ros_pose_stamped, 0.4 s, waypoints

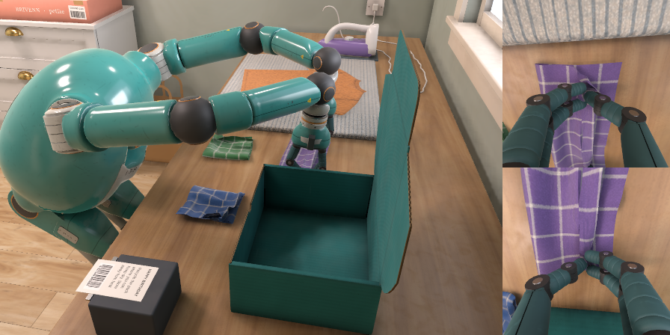R 636 -84 783, -8 0 -100, 99 8 -8, 0, tips 0 -7 143, 12 6 145, -12 7 146. L 639 108 783, -7 -1 -100, 99 -9 -7, 0, tips 0 6 143, 12 -8 145, -12 -6 144. Base. Camera 711 -1018 1382, -19 83 -53, 98 22 0
right_pose: {position: {x: 0.6359, y: -0.0836, z: 0.7829}, orientation: {x: -0.676, y: -0.736, z: 0.025, w: 0.030}}
right_gripper: {position: 0.0000}
right_thumb: {thumb_x: 0.0000, thumb_y: -0.0073, thumb_z: 0.1432}
right_index: {index_x: 0.0115, index_y: 0.0060, index_z: 0.1449}
right_middle: {middle_x: -0.0115, middle_y: 0.0072, middle_z: 0.1456}
left_pose: {position: {x: 0.6393, y: 0.1082, z: 0.7828}, orientation: {x: -0.739, y: -0.673, z: 0.031, w: 0.021}}
left_gripper: {position: 0.0000}
left_thumb: {thumb_x: 0.0000, thumb_y: 0.0059, thumb_z: 0.1429}
left_index: {index_x: 0.0115, index_y: -0.0081, index_z: 0.1452}
left_middle: {middle_x: -0.0115, middle_y: -0.0063, middle_z: 0.1445}
base: {forward: 0.0000, left: 0.0000, turn_left: 0.000}

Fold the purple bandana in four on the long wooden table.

right_pose: {position: {x: 0.6464, y: -0.0876, z: 0.7878}, orientation: {x: -0.676, y: -0.736, z: 0.026, w: 0.029}}
right_gripper: {position: 0.0272}
right_thumb: {thumb_x: 0.0000, thumb_y: -0.0221, thumb_z: 0.1451}
right_index: {index_x: 0.0115, index_y: 0.0215, index_z: 0.1464}
right_middle: {middle_x: -0.0115, middle_y: 0.0218, middle_z: 0.1468}
left_pose: {position: {x: 0.6493, y: 0.1122, z: 0.7880}, orientation: {x: -0.738, y: -0.674, z: 0.031, w: 0.023}}
left_gripper: {position: 0.0274}
left_thumb: {thumb_x: 0.0000, thumb_y: 0.0221, thumb_z: 0.1452}
left_index: {index_x: 0.0115, index_y: -0.0214, index_z: 0.1465}
left_middle: {middle_x: -0.0115, middle_y: -0.0212, middle_z: 0.1463}
base: {forward: -0.0001, left: 0.0000, turn_left: 0.000}
